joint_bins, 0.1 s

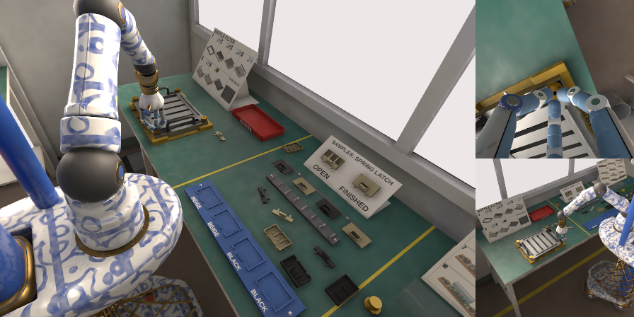R joints -63 44 -3 92 3 44 -64, 310 448 68, 1 1 -100, -54 84 0, 7, tips 0 -11 147, 10 6 147, -10 5 146. Torso joints 593. Base. Camera 80 -443 677, 44 61 -66, 84 -54 6

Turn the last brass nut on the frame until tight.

133 127 135 128 122 130 88 12 128 128 128 128 128 128 128 128 128 126 128 128 128
